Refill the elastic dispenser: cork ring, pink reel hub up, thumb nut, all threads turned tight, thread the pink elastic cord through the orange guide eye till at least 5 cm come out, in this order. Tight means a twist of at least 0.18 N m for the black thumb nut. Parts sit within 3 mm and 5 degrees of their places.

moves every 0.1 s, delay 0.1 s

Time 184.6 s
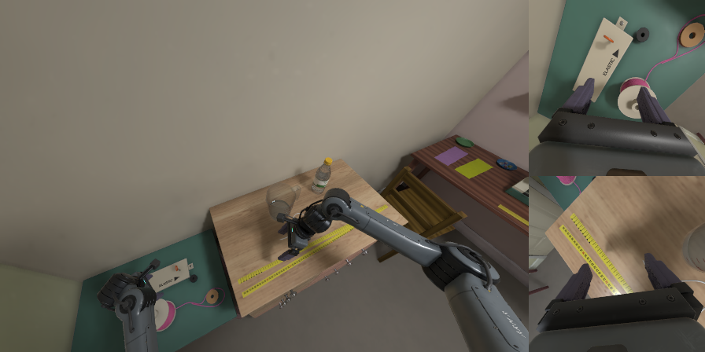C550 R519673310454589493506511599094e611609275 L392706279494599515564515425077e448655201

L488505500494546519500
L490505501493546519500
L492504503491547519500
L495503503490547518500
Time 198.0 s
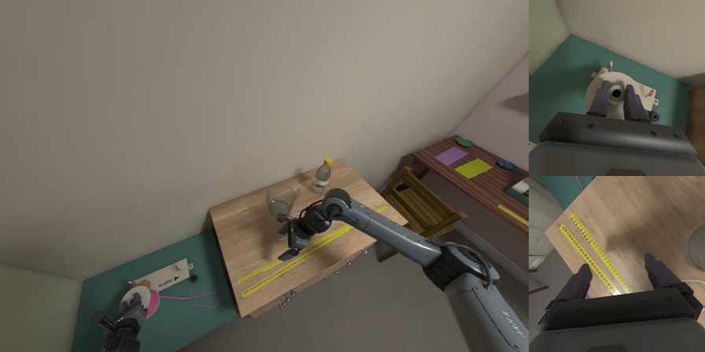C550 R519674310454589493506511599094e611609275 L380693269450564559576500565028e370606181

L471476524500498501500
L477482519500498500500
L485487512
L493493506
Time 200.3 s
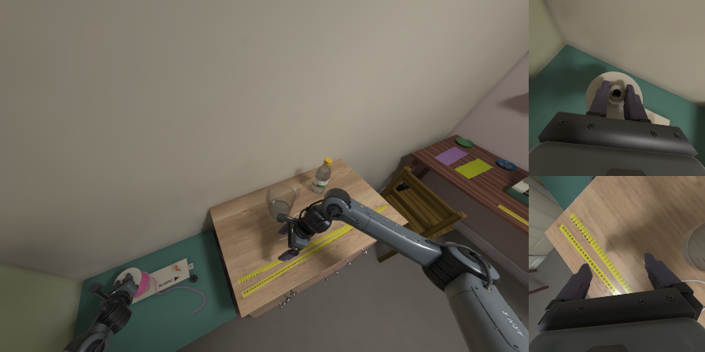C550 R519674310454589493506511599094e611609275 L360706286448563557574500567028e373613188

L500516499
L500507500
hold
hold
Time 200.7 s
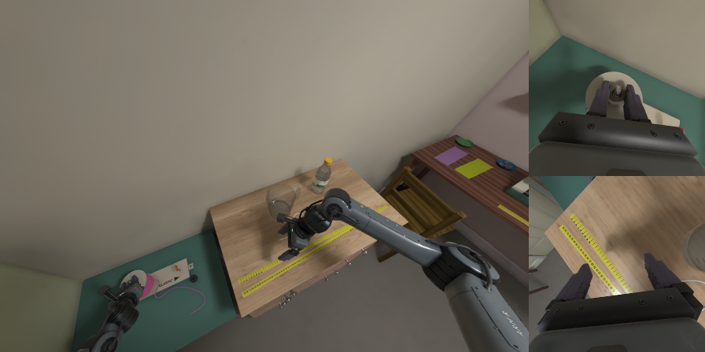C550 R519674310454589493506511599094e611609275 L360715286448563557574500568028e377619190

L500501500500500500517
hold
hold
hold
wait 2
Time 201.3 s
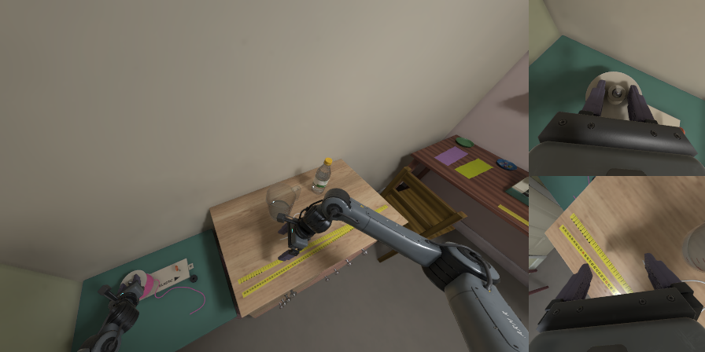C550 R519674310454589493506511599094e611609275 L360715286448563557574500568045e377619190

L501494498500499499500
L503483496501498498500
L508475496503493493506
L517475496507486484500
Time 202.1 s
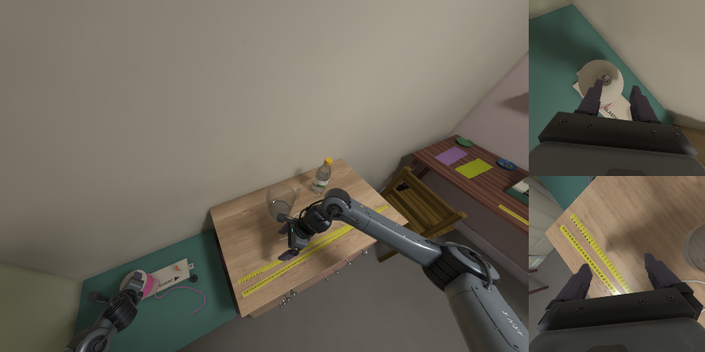C550 R519674310454589493506511599094e611609275 L371705285454573550542468585051e375615185

L530510505509463471500
L530511505508462473500
L530511505506461474500e553549501
L531510506505460475500e561547506
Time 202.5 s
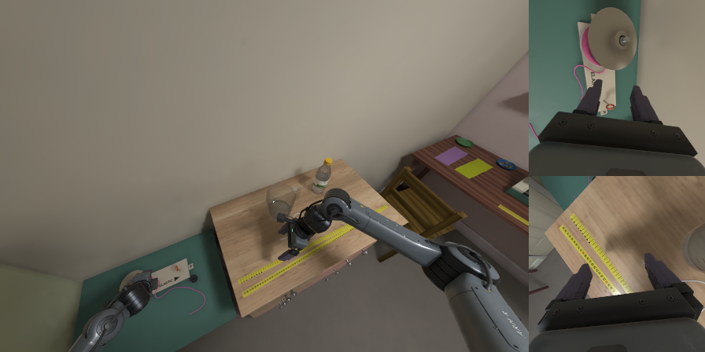C550 R519674310454589493506511599094e611609275 L384709287464585538474451583051e389632183

L531510506504459477500e564540512
L530509506503458479500e562531517
L530509505501457481500
L531509505499457482500
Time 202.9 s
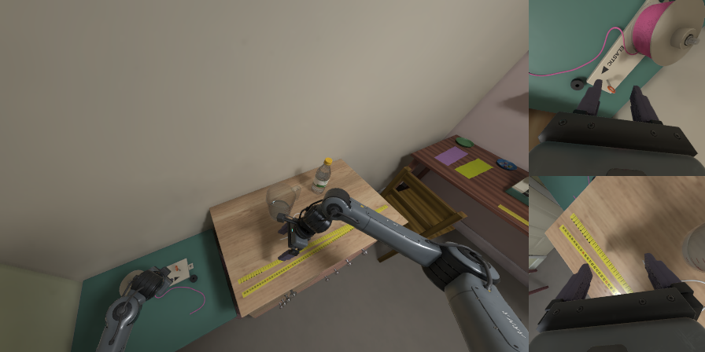C550 R519673310454589493506511599094e611609275 L397714290477594525416468544051e416650188

L531510506498456484500
L530511506497455486500
L526518504495457488500
L521529503494459489500
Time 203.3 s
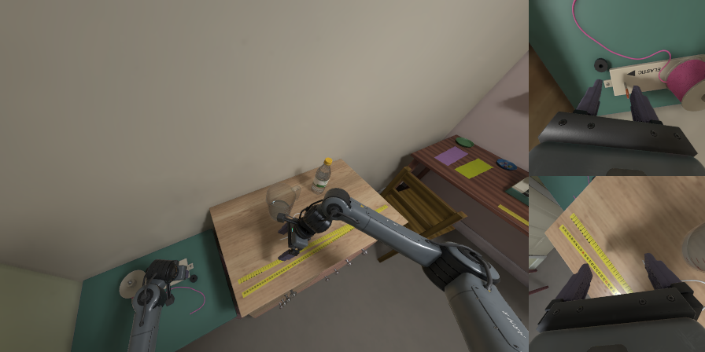C550 R519673310454589493506511599094e611609275 L411718292490599511403492479051e436655198

L514533502495467492500
L507528500497479496500
L501518499498489499500
L499507499499496500500
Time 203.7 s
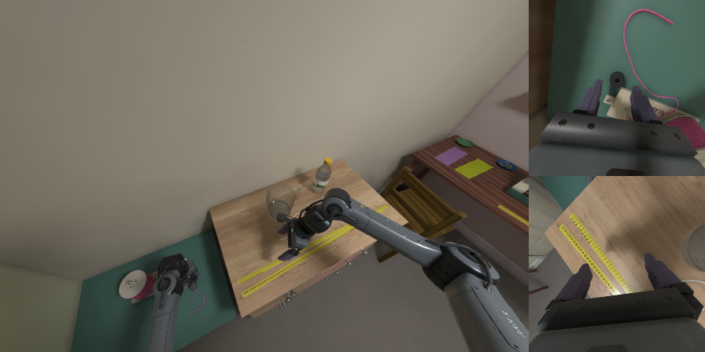C550 R519673310454589493506511599094e611609275 L418731293500600501424500435051e442654208

hold
L500500500
hold
L499502500500503500494
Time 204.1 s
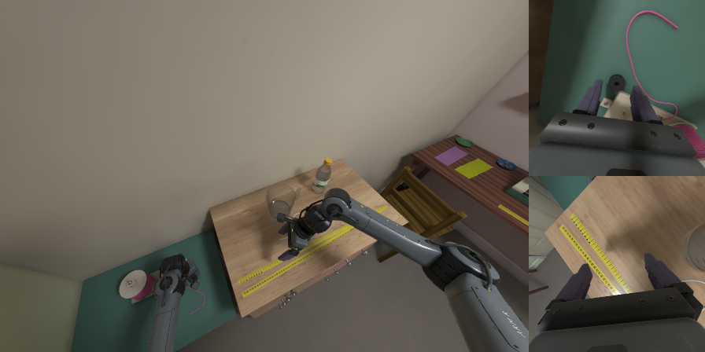C550 R519673310454589493506511599094e611609275 L418733293500600500426500432051e442654209

L499507501500508500500
L499511501500512500500
L499514500500513500500
L499516500500510500500
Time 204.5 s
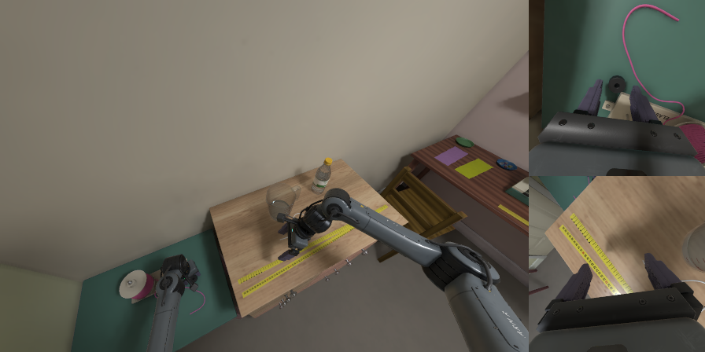C550 R519673310454589493506511599094e611609275 L418736293500600500420499440045e441653210

L500515500500505500500
L501510500
L500505500
hold
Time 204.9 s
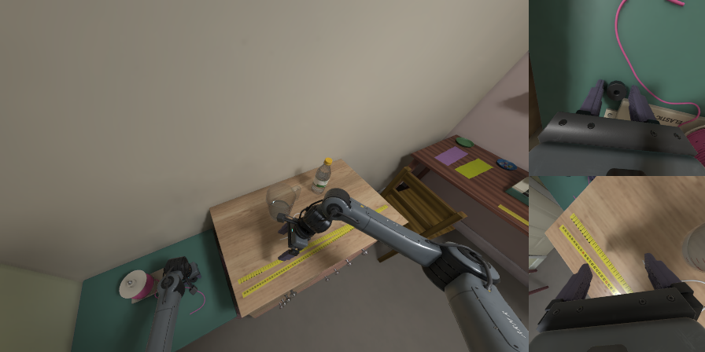C550 R519673310454589493506511599094e611609275 L418742293500600500414499448045e439653212

hold
L500500499500500500484
hold
L500500500
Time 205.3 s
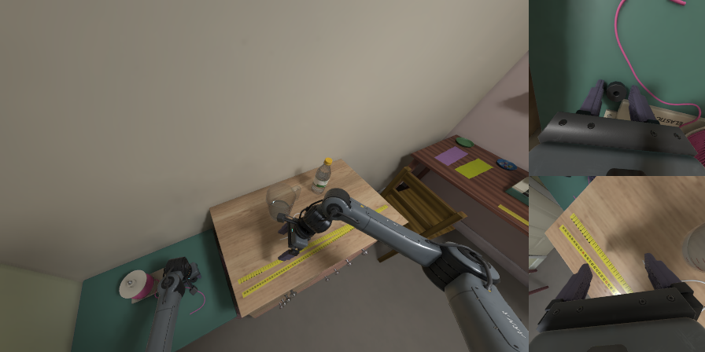C550 R519673310454589493506511599094e611609275 L417743293500600500414499448045e439653212

hold
hold
hold
hold
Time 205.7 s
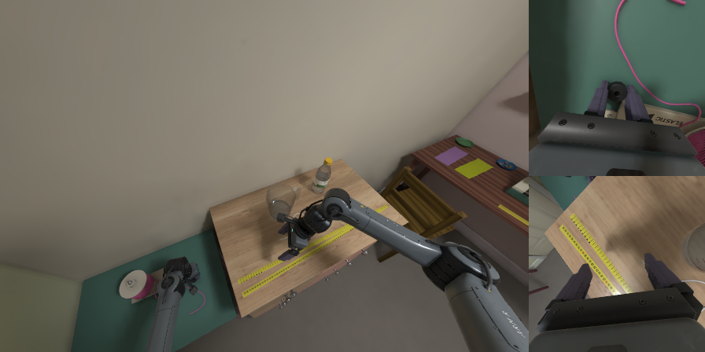C550 R519673310454589493506511599094e611609275 L417743293500600500414499448032e439653212

hold
L500489500500497500500
L500477500500492500500
L498466500500486499500
L494458499500479500500
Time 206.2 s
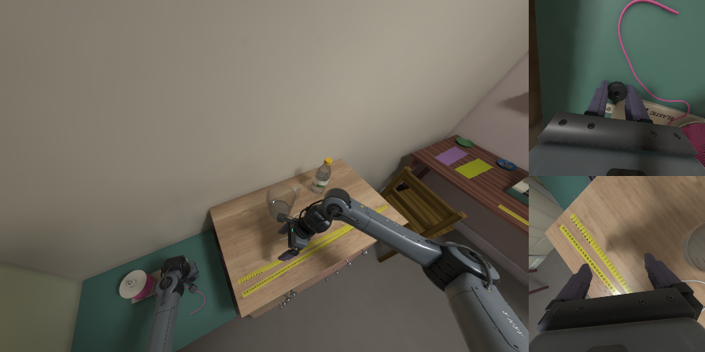C550 R519673310454589493506511599094e611609275 L417736293500600500419500441032e440653210

L484458496500469500500
L474463494500460500500
L466474492500455500500
L462484491500453500500
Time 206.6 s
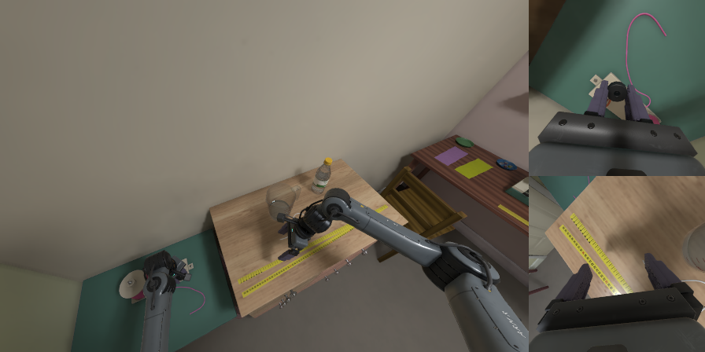C550 R519673310454589493506511599094e611609275 L409718291500600500459500409032e442654207

L460488490499452500500
L459489491499452500500
L459489491500452501500
L460490490500452501500
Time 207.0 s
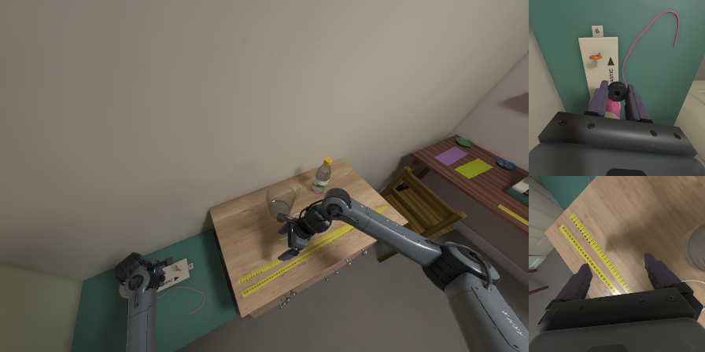C550 R519673310454589493506511599094e611609275 L391713287501600500532500405032e438653210

L460490490500452500500
L459489491500453500500
L461490491499455500500
L464491491499458500500
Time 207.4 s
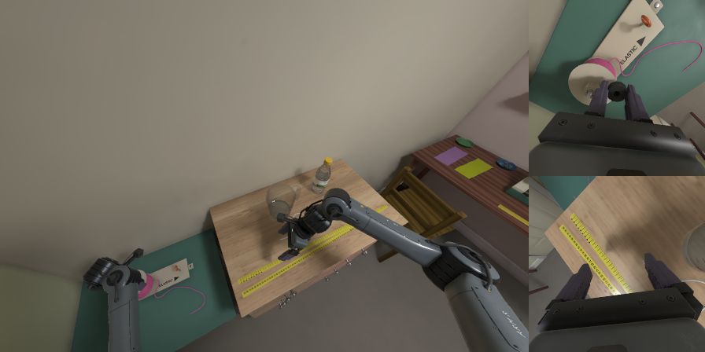C550 R519673310454589493506511599094e611609275 L373708282500600500587500452032e430650216

L471492493500466501500
L481494496500477501500
L491498498499489500500
hold
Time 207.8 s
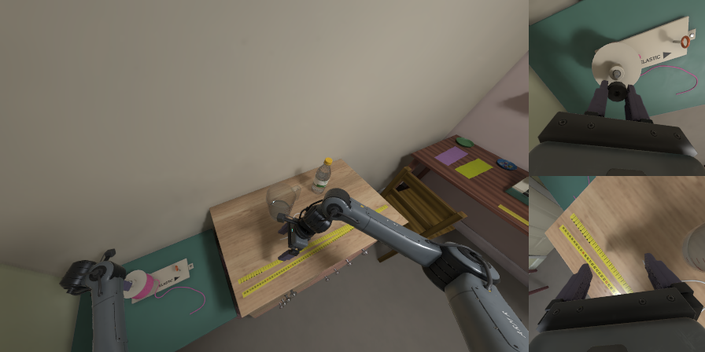C550 R519673310454589493506511599094e611609275 L362705279500600500600500495032e423647221

L500500500
hold
hold
hold
L500502506
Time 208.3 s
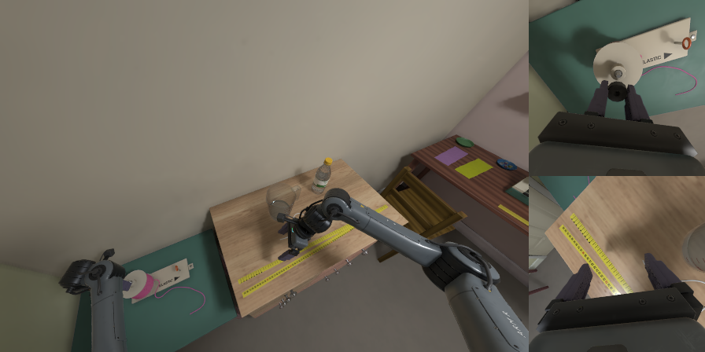C550 R519673310454589493506511599094e611609275 L362705279500600499600500496032e422646221

L500505512500501500500
L500506512501507500500
L500506507501514500500
L501507502500520500500
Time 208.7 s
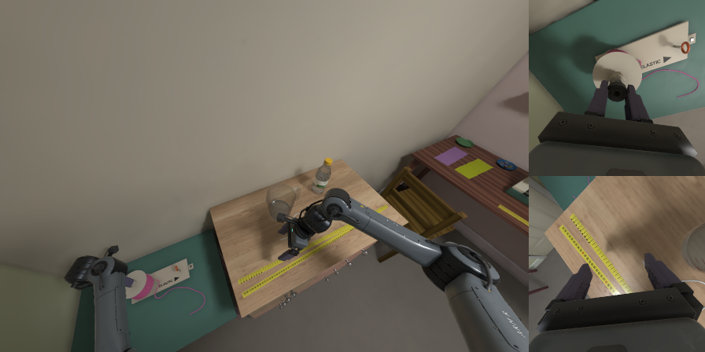C550 R519673310454589493506511599094e611609274 L362708283500600500599500488032e422645225

L500507501500523501500
L500507500500520500500
L500506499500515500500
L500503499500509500500
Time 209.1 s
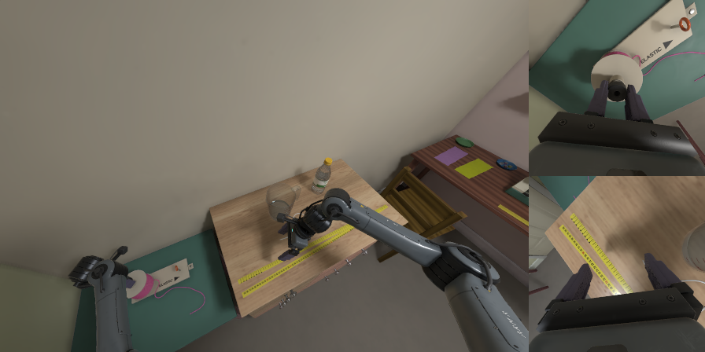C550 R519673310454589493506511599094e611609275 L362710284500600500591500458032e424645224

hold
hold
L500503499500511500500
L500503499500525500500
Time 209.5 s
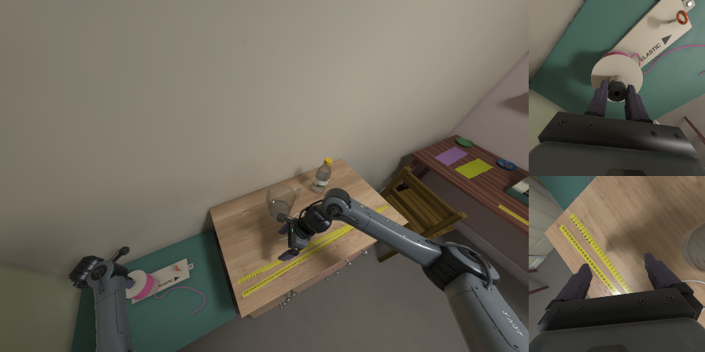C550 R519674310454589493506511599094e611609275 L362710284500600500587500451032e424646224

L500503500500539500500
L500503500500549500500
L500503500500553500500
L500502500500554500500
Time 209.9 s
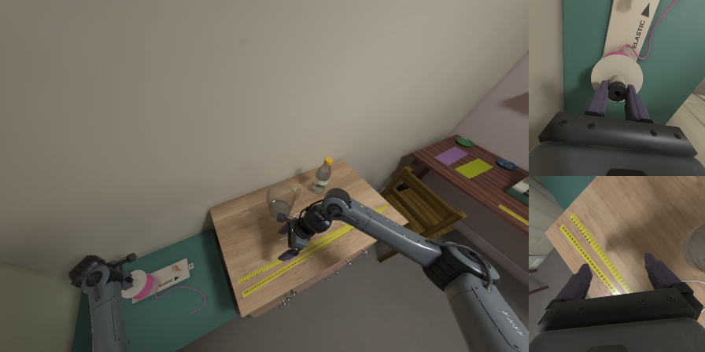C550 R519674310454589493506511599094e611609275 L362710284500600500541500409032e424647221

L500502500500555500500
L500502500500555500500
L500502499500555500500
L500502499500554500500
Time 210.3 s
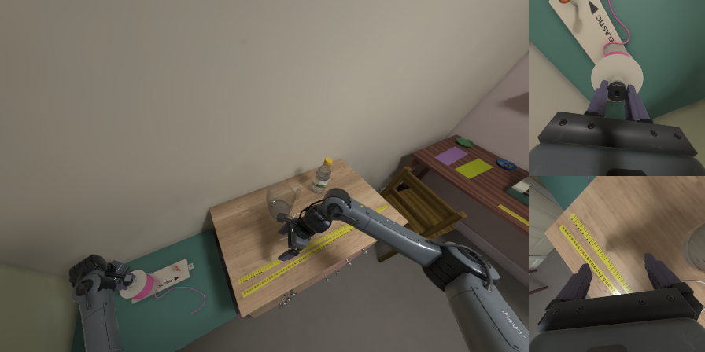C550 R519673310454589493506511599094e611609275 L362710284500600500460500408032e423648218

L500502499500554500500
L500502499500554500500
L500501499500555500500
L500501499500555500500e486495501
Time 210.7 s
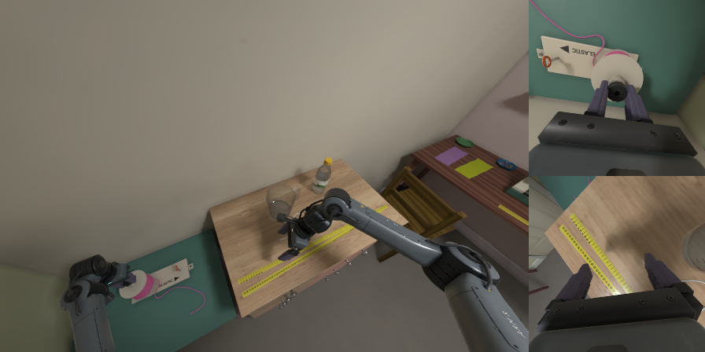C550 R519673310454589493506511599094e611609275 L362710284500600500405500468032e421647217

L500501499500555500500
L500501499500554500500
L500501499500554500500
L500501499500555500500
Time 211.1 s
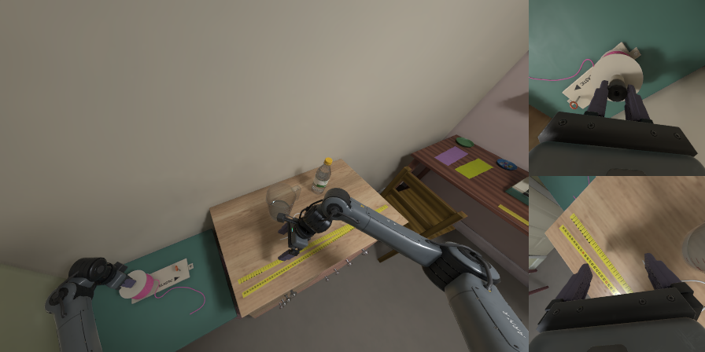C550 R519673310454589493506511599094e611609275 L362710284500600500413500548032e415645218

L499501499500555500500
L499500499500553501500
L499500499500543501500
L499500499500531500509
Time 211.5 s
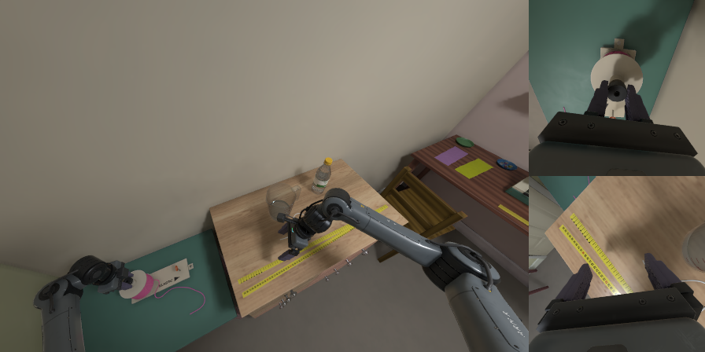C550 R519673310454589493506511599094e611609275 L362710284500600500474500597032e406640218

L499500499500517500500
hold
hold
hold
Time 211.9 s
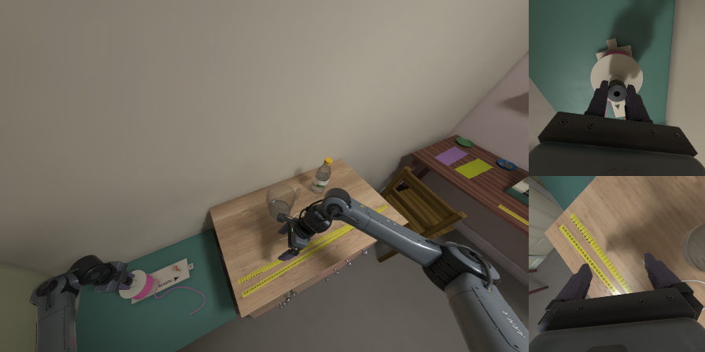C550 R519673310454589493506511599094e611609275 L362710284500600500496500600038e402638218

hold
L500500500500497500500
L500500500500479500500
L500500500500460500500e518510501
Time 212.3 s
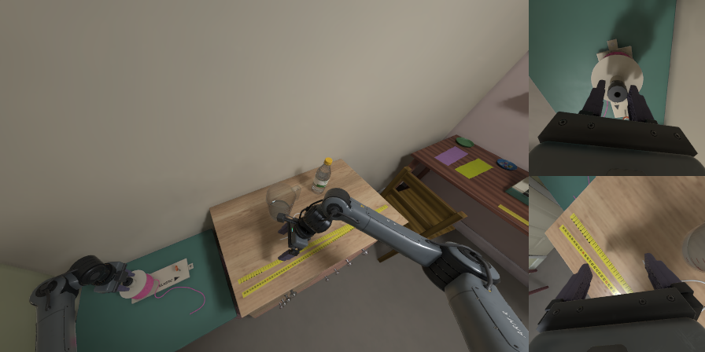C550 R519673310454589493506511599094e611609275 L362710284500600500489500599041e402638218

L501501501500451500500
L501501500499447500500
L499500500499446501500
L499500500500446501500
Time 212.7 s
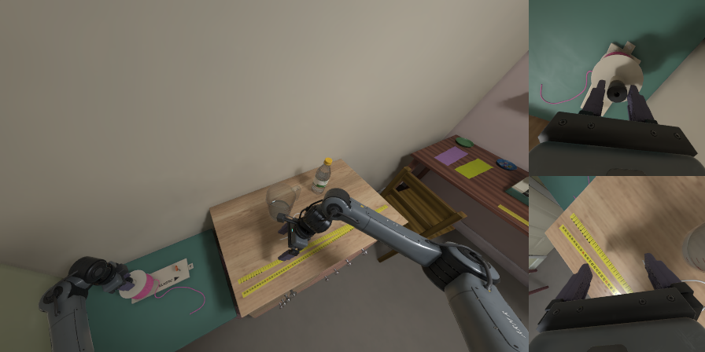C550 R519673310454589493506511599094e611609275 L362711284501600500423501564041e410643218

L500500500500446500500
L500500500500447500500
L500500501500447501500
L500500500500446501500
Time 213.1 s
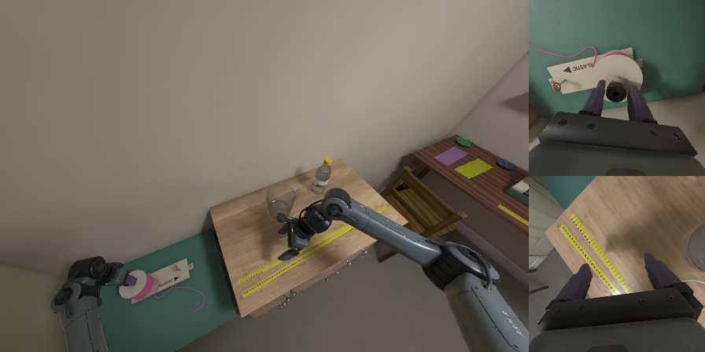C550 R519673310454589493506511599094e611609275 L362711284501600500401501486041e417646218

L500500500500446501500
L500500500500446500500
L500500500500447500500
L500500500500446500500
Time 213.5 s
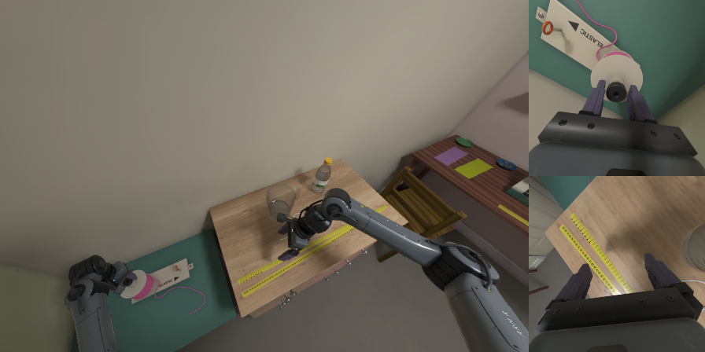C550 R519673310454589493506511599094e611609275 L362710284500600500444500417041e422648217

L500500500500446500500
L499500500500446500500
L499500500499446501500
L500500500499446501500
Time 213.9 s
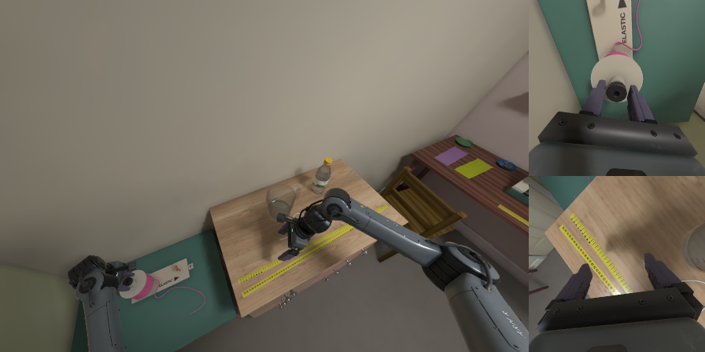C550 R519673310454589493506511599094e611609275 L361711284500600500524500403041e424648219

L500500500500446500500
L500500500500447500500
L500500500500447500500
L500499500500446500500
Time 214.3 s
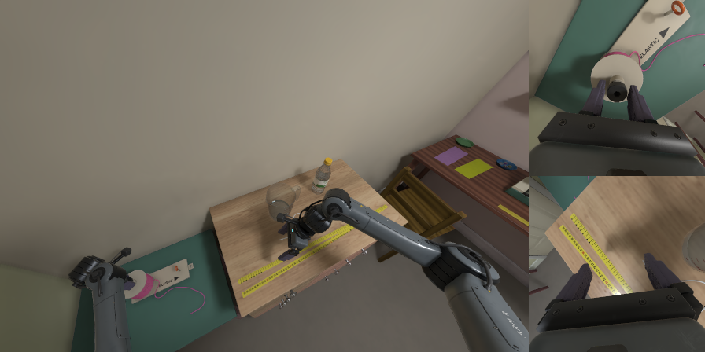C550 R519673310454589493506511599094e611609275 L362711284500600500588500452041e424646223

L500500500499446500500
L500500500499446500500
L500500500500446501500e501491517
L500500500500447500500
